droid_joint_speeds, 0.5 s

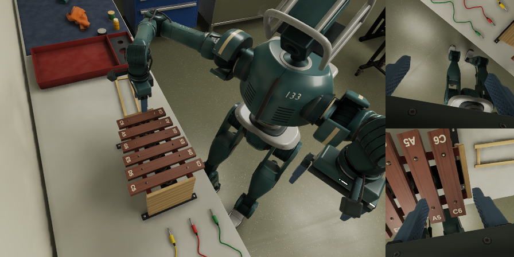R joints 83 80 -67 119 -84 104 63, 358 -363 298, 0 0 -100, -41 -91 0, 65. L joints 152 42 -122 89 -47 105 -140, 402 249 523, 0 0 -100, 0 -100 0, 110. Torso joints 436. Base. Camera 776 146 1029, -50 -32 -80, -65 76 10

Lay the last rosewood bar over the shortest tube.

[0.12, 0.09, 0.15, 0.27, 0.27, 0.15, 0.24, 0.00, 0.00, 0.00, 0.00, 0.00, 0.00, 0.00, 0.00, 0.00, 0.000, 0.000, 0.000, 0.000]
